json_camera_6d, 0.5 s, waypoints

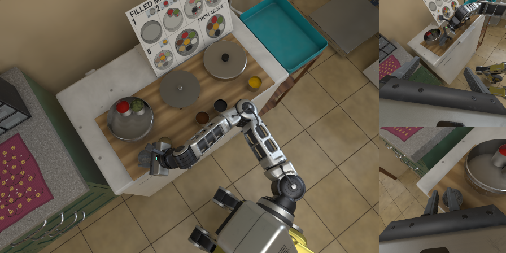R -174 125 950, -75 14 64, 6 -96 27, 22. L -178 387 671, 4 -67 74, 85 41 33, 110. Base. Camera 1888, 0 -28 -96
{"right": {"position": [-0.174, 0.125, 0.950], "rotation": [-0.657, -0.243, -0.714, 0.057, -0.960, 0.275], "gripper": 0.022}, "left": {"position": [-0.178, 0.387, 0.671], "rotation": [0.525, -0.614, -0.589, 0.850, 0.413, 0.326], "gripper": 0.110}, "base": [0.000, 0.000, 0.000]}

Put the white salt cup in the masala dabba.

{"right": {"position": [-0.171, 0.132, 0.957], "rotation": [-0.658, -0.242, -0.713, 0.055, -0.960, 0.275], "gripper": 0.022}, "left": {"position": [-0.178, 0.387, 0.671], "rotation": [0.525, -0.614, -0.589, 0.850, 0.413, 0.326], "gripper": 0.110}, "base": [0.000, 0.000, 0.000]}
